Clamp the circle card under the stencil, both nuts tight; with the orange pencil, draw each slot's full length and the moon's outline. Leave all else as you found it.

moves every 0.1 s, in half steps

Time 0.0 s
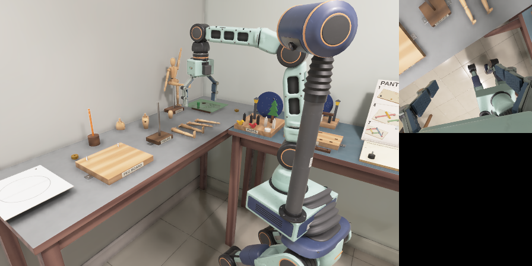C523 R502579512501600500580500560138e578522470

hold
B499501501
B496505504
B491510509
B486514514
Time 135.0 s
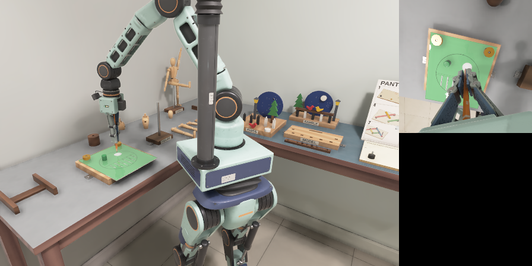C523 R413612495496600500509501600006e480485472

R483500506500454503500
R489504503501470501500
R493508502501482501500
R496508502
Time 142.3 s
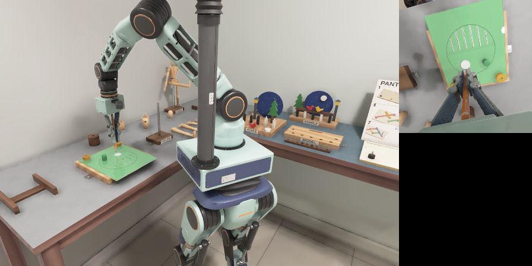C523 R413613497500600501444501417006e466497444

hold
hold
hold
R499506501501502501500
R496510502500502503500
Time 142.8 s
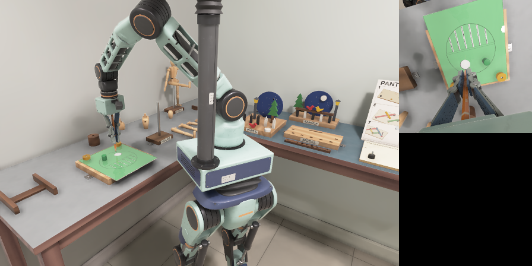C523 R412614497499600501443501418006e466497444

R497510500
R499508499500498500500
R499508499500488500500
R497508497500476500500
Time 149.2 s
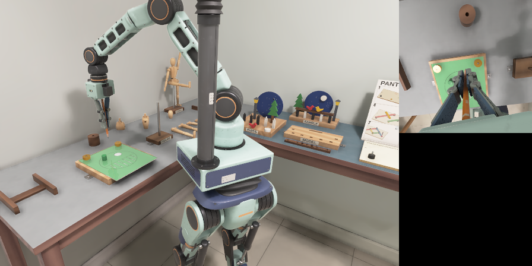C523 R399600509500600500548500588006e473490477

R413492591501496501500
R411494590502496504500
R411494590503494506500
R418500585
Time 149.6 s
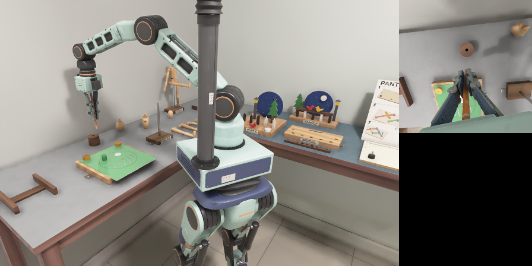C523 R380599529499600501545500589006e459506488

R439514563503496503500
R460524540
R481516518
R493506505500500503500
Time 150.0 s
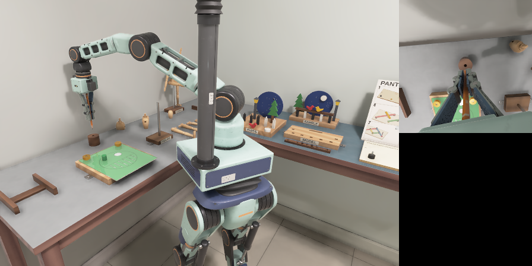C523 R373603536498600501544499590006e451521495

hold
hold
R499516501
R497532503
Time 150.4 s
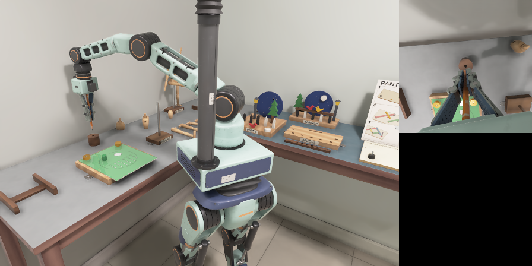C523 R373605536498600501544500590006e451520495

R497540503
R499536501
R500532500
R500530500
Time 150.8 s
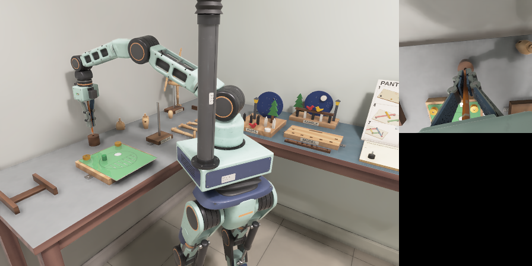C523 R373613537498600501544500590006e450523496

R500530500
R500530500
R500528500
R500526500500500500533
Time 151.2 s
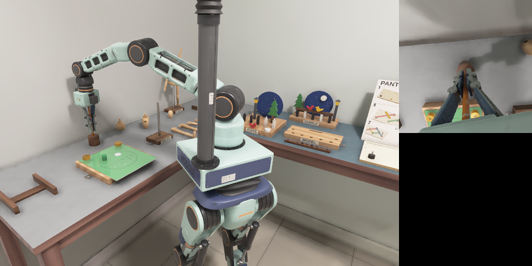C523 R372619537498600501544500590006e449525496

R500516500
hold
hold
hold
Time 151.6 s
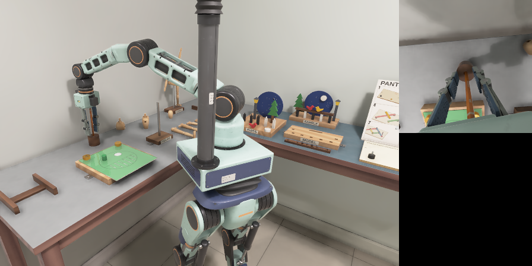C523 R372620537498600501544500590040e449526497

hold
hold
hold
hold
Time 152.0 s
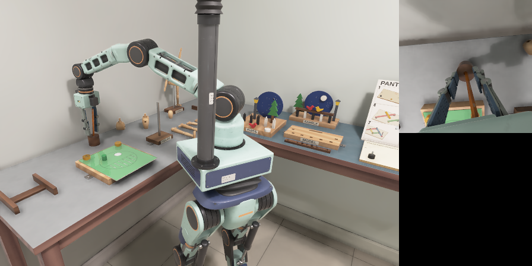C523 R372620537498600501544500590040e449526497

R501472499
R501440499
R501406499
R503390497
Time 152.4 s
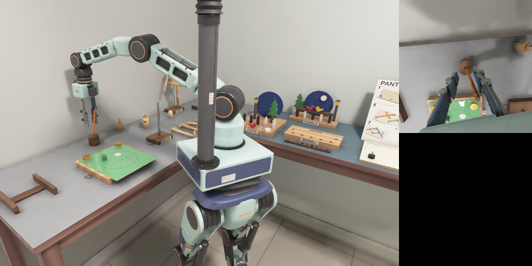C523 R373609536498600501544500590040e451522496

R501376499
R508378497499500499540
R535402486499500499540e529444478
R560428471501500499540e551410460
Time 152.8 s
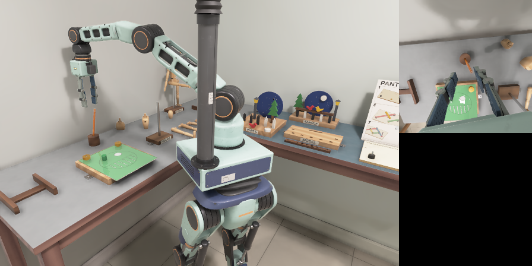C523 R377582534498600501544500590052e455513494

R567452466501500499540e558414461
R551476474500500500540
R528494488499500499540
R510498495499500499540
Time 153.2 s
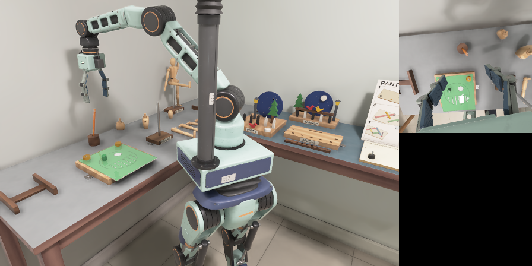C523 R387577530498600501544500590107e466499487

R500502500499500499538
R499502501
hold
hold
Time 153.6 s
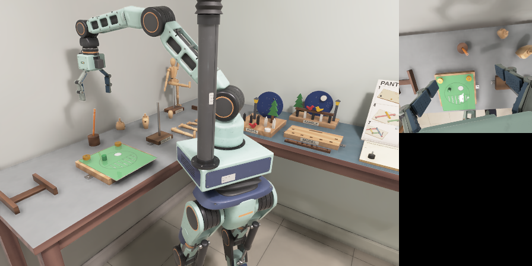C523 R387577530498600501544500590138e465499487

hold
hold
hold
hold
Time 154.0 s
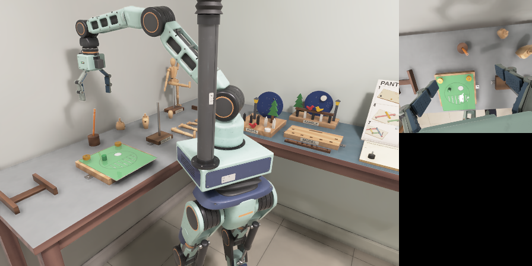C523 R387577530498600501544500590138e465499487

hold
hold
hold
hold
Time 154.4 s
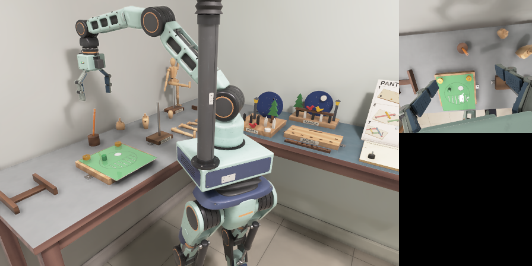C523 R387577530498600501544500590138e465499487

done
